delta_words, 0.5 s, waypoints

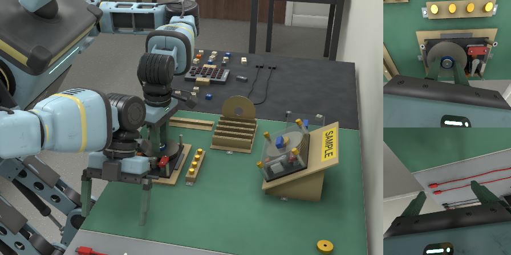R -158 691 821, -10 91 -41, 97 0 -23, 110. L -82 722 1133, 0 100 0, -47 0 -88, 31. Base. Camera 765, 0 51 86, 100 0 0

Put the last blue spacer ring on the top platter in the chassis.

R right 17 up 2 away 21 tipaway 4 tipright 1 L down 2 open 10 B500500500
